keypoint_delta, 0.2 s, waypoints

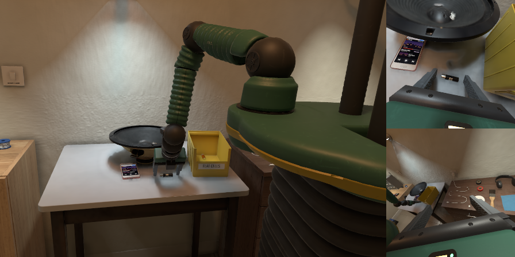R 731 61 1051, -60 53 60, 76 16 63, 110. L -78 499 1091, -13 79 61, 98 0 21, 78. Base. Camera 513, 1 28 96, 100 -5 0

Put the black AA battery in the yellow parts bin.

R500500500 L500505502500500499500499500 B500500500
